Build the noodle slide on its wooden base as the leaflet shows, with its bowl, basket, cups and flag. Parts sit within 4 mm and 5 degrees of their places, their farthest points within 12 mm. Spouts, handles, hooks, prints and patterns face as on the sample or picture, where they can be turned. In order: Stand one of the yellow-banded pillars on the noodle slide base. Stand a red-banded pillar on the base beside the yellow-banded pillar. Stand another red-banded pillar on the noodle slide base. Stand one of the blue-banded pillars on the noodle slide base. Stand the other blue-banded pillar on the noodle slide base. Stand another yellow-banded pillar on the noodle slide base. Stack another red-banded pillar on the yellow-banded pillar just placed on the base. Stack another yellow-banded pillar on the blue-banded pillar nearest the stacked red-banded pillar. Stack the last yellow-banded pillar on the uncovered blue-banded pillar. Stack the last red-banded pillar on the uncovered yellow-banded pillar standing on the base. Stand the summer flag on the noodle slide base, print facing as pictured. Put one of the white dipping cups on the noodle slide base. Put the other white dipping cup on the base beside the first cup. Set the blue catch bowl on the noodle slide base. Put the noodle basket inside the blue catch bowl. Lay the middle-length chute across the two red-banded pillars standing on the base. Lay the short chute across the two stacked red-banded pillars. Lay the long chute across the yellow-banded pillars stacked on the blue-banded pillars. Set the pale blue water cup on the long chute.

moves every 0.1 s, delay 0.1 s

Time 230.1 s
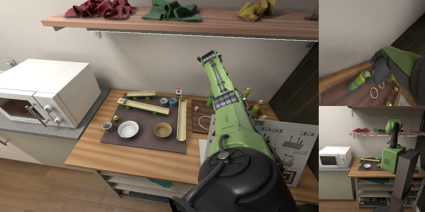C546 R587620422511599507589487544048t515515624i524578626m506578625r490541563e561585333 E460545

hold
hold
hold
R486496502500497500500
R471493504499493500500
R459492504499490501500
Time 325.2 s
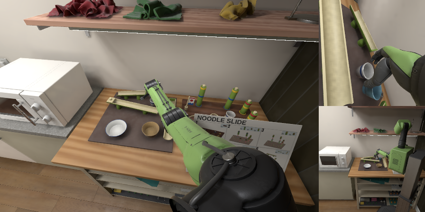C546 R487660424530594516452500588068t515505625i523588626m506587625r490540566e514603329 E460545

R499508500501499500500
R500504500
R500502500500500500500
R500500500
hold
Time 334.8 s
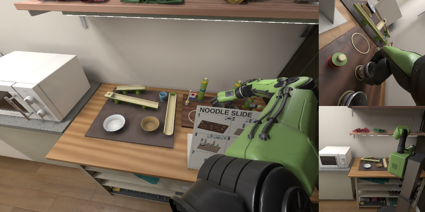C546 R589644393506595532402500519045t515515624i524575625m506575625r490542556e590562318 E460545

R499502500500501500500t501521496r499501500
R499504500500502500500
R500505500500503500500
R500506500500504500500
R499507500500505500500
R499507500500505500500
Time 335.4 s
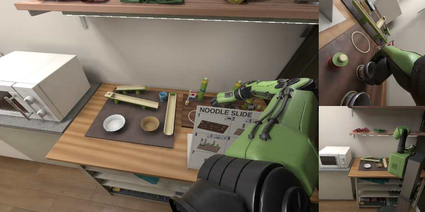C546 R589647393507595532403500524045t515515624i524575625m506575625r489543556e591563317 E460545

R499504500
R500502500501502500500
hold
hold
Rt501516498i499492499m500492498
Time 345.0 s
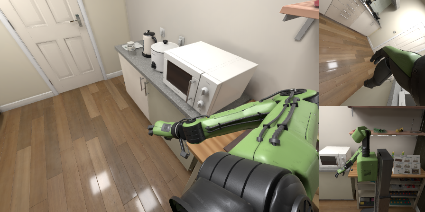C546 R500639336493593536406482529067t515506624i524587626m506587625r490540566e594568313 E460545

B501500492
B501500484
B502500476
B503500468
B504500462
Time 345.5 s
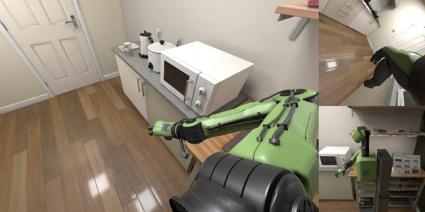C546 R500639336493593537406482529067t515506624i524587626m506587625r490540566e595568313 E460545

B505500456
B506500450
R500500500 B506500444
B507500438
R501500499500501500500 B507500433
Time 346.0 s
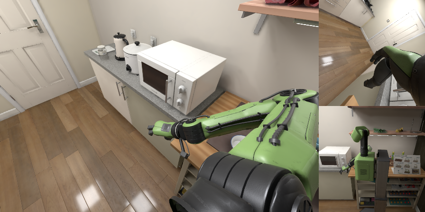C546 R500639336493593537406482529067t515506624i524587626m506587625r490540566e594568314 E460545

B508500429
B508500426
B508500423
B509500420
B509499418
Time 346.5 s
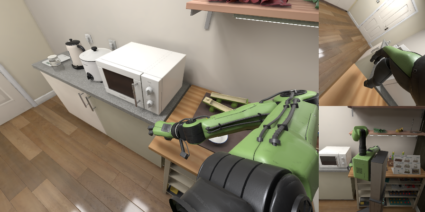C546 R500639336493593537406482530067t515506624i524587626m506587625r490540566e594569313 E460545

B509499417
R500500500 B509499417
B509499417
B509499418
B509499420
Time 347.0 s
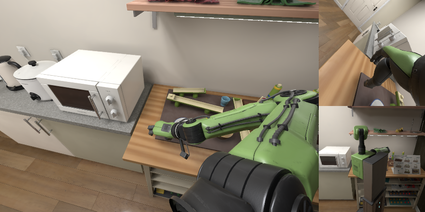C546 R500639336493593537406482530067t515506624i524587626m506587625r490540566e594569313 E460545

B509499423
B508499426
B508500430
B507500435
B506500439
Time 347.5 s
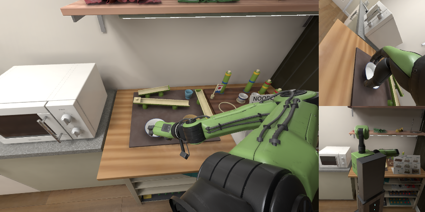C546 R500639336493593537406481530067t515506624i524587626m506587625r490540566e596569311 E460545

B506500444
B506500451
B505500457
B504500464
B503500471
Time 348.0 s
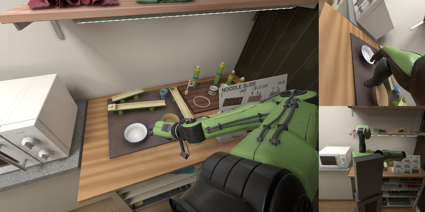C546 R500639336493593537406482530067t515506624i524587626m506587625r490540566e595569312 E460545

B502500479
R499499500 B501500486
R499499500500499500500 B501500493
hold
hold
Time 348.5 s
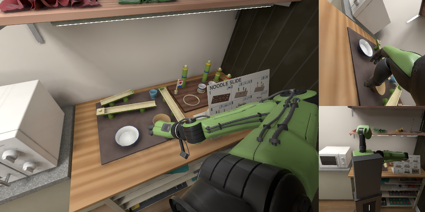C546 R499639336493593537406481529067t515506624i524587626m506587625r490540566e593568314 E460545

hold
hold
Rt500497500i500504499m500501500
Rt500486499i499517496m500510498r500500509
Rt500472494i498531489m499522495r498514535
Rt500464485i497533486m498532489r496556548
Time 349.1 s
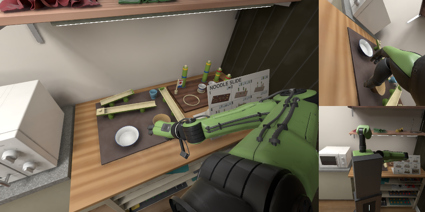C546 R500639336493593537406482529074t514502624i524593624m506590625r490540568e594568314 E460545

Rt501471483i498525486m498530487r495585530
Rt500484487i499514491r499571507
Rt500494493m499512492r502537491
Rr502515492
R500500500t500501501i500498502m500499502r501503499
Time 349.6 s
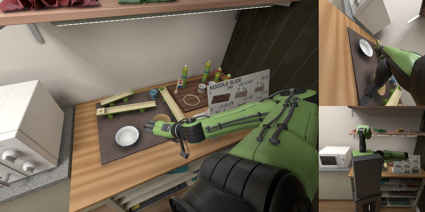C546 R500639336493593537406482529096t515464606i521629608m504629610r487624608e594568314 E460545

R501500501501503501500t500504505i500494505m500495505r500499503
R502500501502508503500i500494505r500496504
R502501501502512505500t500505504m500496502
R501501502502515506500i500498501
R499502503502517506500t500500499
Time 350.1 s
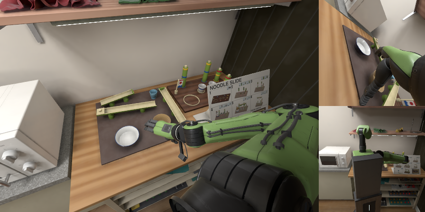C546 R500639337493592540412476541096t515469611i521623613m504624614r488624610e597586301 E460545

R496503503501517505500t500501500i500499501
R493503504499517504500t500505503i500496502m500498501
R489502505497517503500t500511507i500492504m500496502
R482502505495515502500t500513507i500491504m500495502
R475502506492513502500t500496498i500504498m500502499
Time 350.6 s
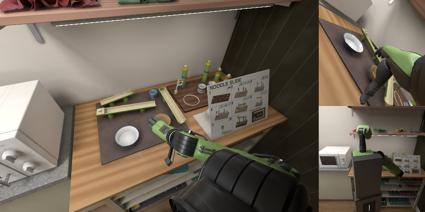C546 R498641339498592540430470565096t515474614i521619615m504622614r488624610e586616281 E460545

R464501507489511501500
R455500507485507501500m500504499
R449499507484503501500
R447497507485499501500
R450498506488496501500
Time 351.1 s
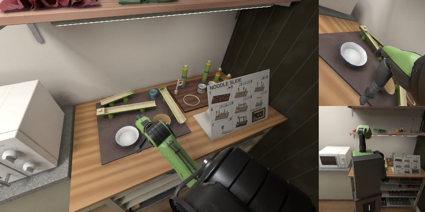C546 R475641342502599516442488581096t515470613i521623613m504624614r488624610e530639278 E460545

R455501505490495501500
R466508503492497501500
R479515502495499501500
R491513501498500501500
hold
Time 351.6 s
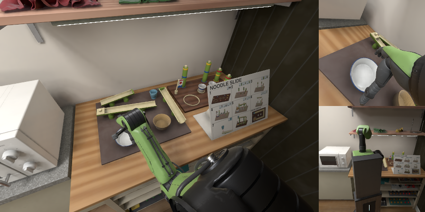C546 R456646343501600500438500578096t515470613i521623613m504624614r488624610e514637281 E460545

R500501499
hold
hold
R500504500
R500511500
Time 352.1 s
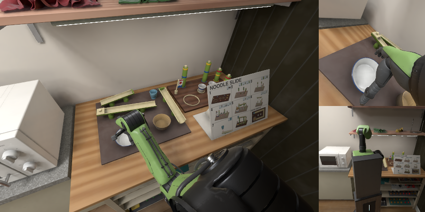C546 R456646343500600500438500578096t515470613i521623613m504624614r488624610e514637280 E460545

R499514500
R499513500
R500511500
R500510500
R500506500
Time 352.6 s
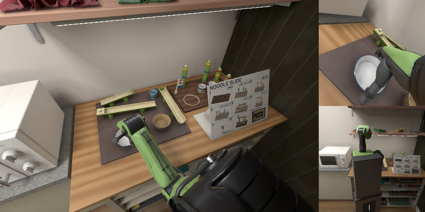C546 R456653343500600500438500578096t515470613i521623613m504624614r488624610e516638278 E460545

hold
hold
Rt500502501i500499501m500498501r500498501
Rt500508505i500490507m500489507r500490507
Rt500512507i500488508m500488508r500488508
Ri500488508m500488508r500489508
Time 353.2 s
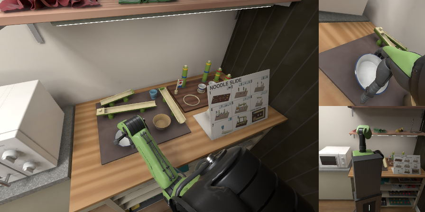C546 R455654343500600500438500578096t515475616i521617618m504615620r488616616e516638277 E460545

Rt501506503i500498500m500501498r500497502
Rt501502500i500497500
Rt501503500
Rt500509503i499491504m500496502r500495503
Rt499510504i499490505r500495503
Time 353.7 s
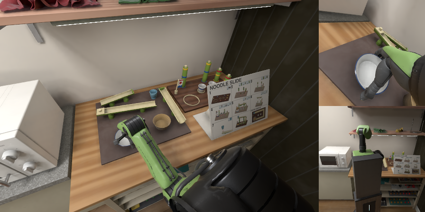C546 R456654343500600500438500578096t516478617i521616618m504615619r488613618e516638277 E460545

Rt499509504i500489505m500495503
Rt499510504i500489505r500496501
R500495500t499511504i500488504m500497501
R500488500t499513504
R501479502500501500500
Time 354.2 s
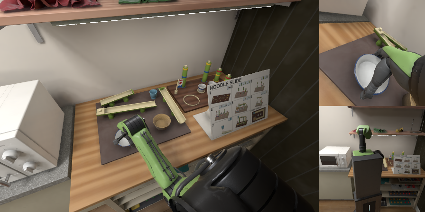C546 R456653343500600500438500578096t516478618i521615619m504612621r487610620e516638277 E460545

R504473505500503500500t498514504i499487505m500496501
R511469511500508500500t498515504i499486505r501497501
R519469519500513500500t497515504i499485505m500495501
R525474525500516500500t497516505i500483506r501496501
R528481527500518500500
